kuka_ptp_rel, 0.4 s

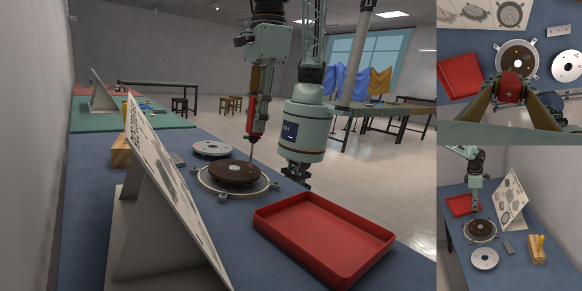R joints -32 46 80 0 54 48, 791 483 205, -1 0 -100, -28 -96 0, 41. Torso joints 157. Camera 1217 1007 336, -49 -82 -30, -87 49 8

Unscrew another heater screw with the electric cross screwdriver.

PTP_REL {A1 3.32, A2 2.18, A3 -5.81, A4 -0.22, A5 3.53, A6 -2.76}
GRIP(28.7)
